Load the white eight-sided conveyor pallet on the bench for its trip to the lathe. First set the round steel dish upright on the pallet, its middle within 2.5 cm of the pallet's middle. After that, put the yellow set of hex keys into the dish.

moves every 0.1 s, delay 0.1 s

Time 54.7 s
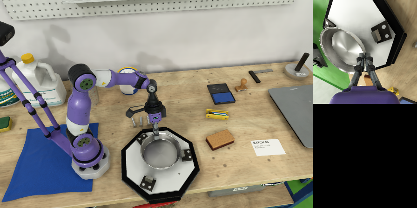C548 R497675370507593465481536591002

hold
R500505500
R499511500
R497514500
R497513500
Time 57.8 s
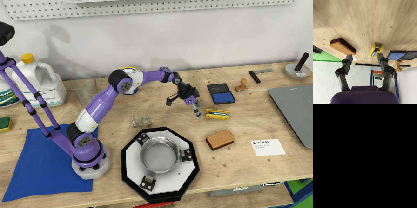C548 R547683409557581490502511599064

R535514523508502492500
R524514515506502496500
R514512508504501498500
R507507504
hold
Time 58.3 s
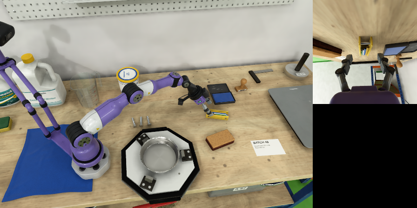C548 R561690418564577496506501600064

hold
hold
R503512500
R506523500
R505521500
R503513500
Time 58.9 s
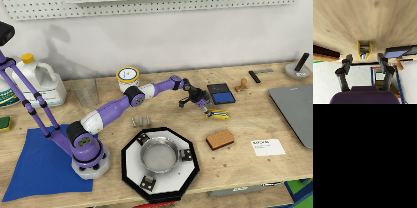C548 R562695418564577496506500600064

R502506500
hold
hold
R500500500500500500460
R500500500500500500460
R500500500500500500460
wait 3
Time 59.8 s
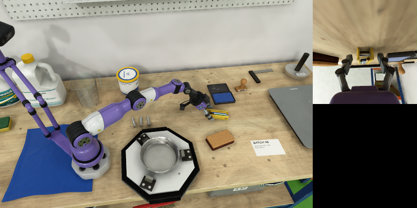C548 R563698418564576496506500600064

hold
R500500500500500500460
R499501500500500501464
hold
R499499500
R498490499
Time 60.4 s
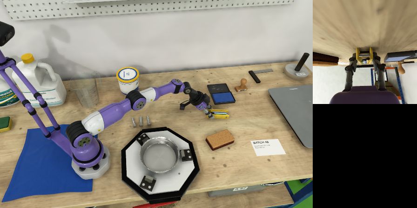C548 R563698418564577496506500600035

R496479496
R489473489500504499500
R480472481500508499500
R472474475500513500500
R467478470500517501500
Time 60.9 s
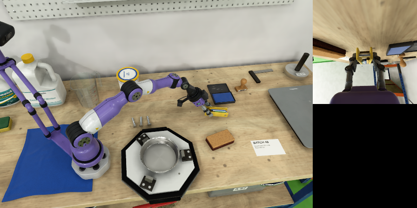C548 R556687412564576491514500599035

R464482467499519500500
R464485466499519500500
R464488466500520501500
R463489466500520501500
R463489466499520500500
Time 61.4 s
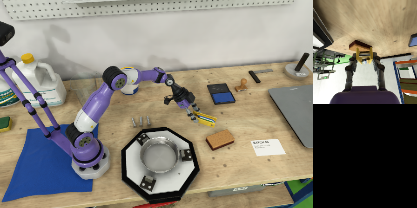C548 R538679396558577472544499590035

R462489467499520500500
R463489467499519500500
R463489466499519501500
R462490466500520501500
R462491467500520500500
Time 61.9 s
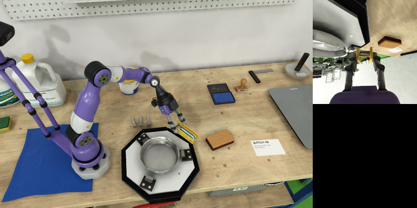C548 R518673378545577454572500569035

R462493467499517500500
R464496469499513501500
R473501476499508501500
R484505485499504500500
R493505493
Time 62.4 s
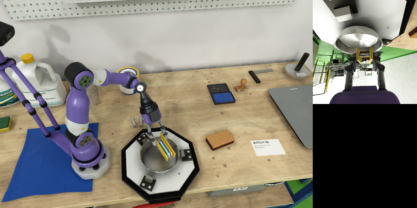C548 R499670361531577444588500548035

hold
R499500500
hold
R500500500
R500507500
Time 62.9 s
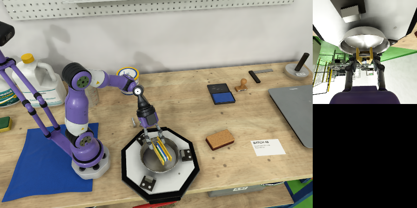C548 R497672360530577443588500547035

R499516500
R498520500
R498520500
R499514500
R499508500500500500517
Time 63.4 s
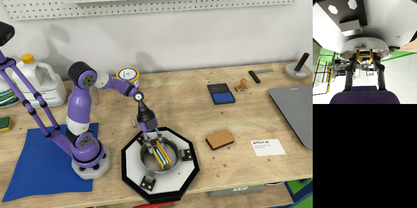C548 R496681359530576443588500547035

R500504500
hold
hold
hold
hold
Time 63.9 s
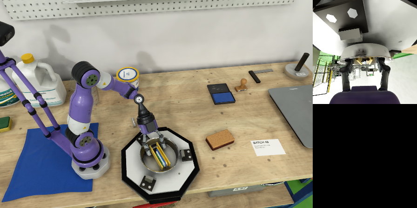C548 R496682359530576443588500547052

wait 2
R498491504
R496481508500500500530
R498473512
R502469514
R511471513
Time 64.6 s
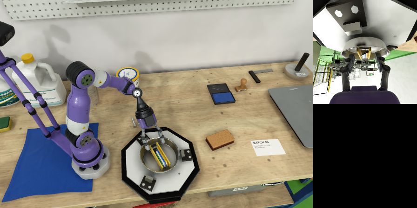C548 R495675363530576443588500547052

R521477512
R521484509
R516490505
R509495503
R503498501
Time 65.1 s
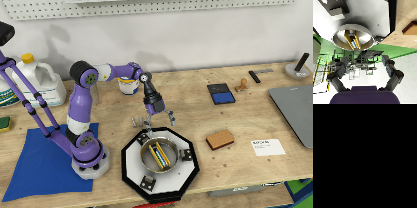C548 R504663368530577443588500547082

hold
hold
hold
hold
hold
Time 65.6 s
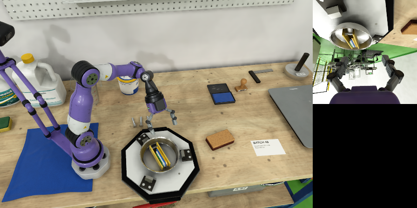C548 R505663368530576443588500547082

hold
hold
hold
hold
hold
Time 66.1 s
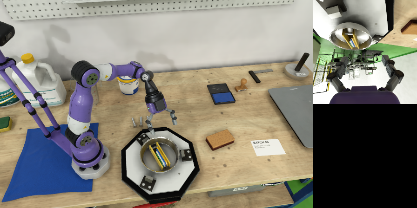C548 R505663368530576443588500547082

done
